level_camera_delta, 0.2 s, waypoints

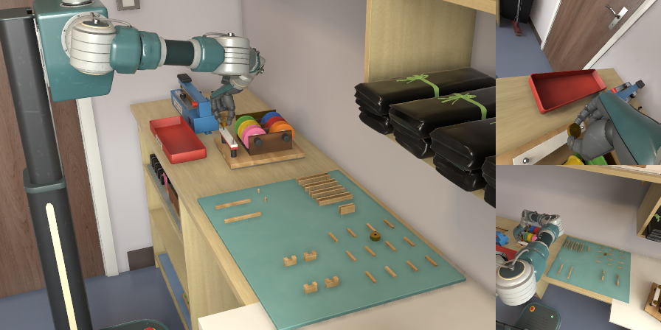R -108 718 1866, 1 100 -2, -82 2 58, 11, tips 15 28 124, 15 62 125, 7 45 63, -10 42 56, -22 41 51. Base. Camera 833, -2 43 90, 100 4 0

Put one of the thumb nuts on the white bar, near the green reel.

R495499539500498499489t501509498i501492498m500500500r500499500l501499501 B500500500
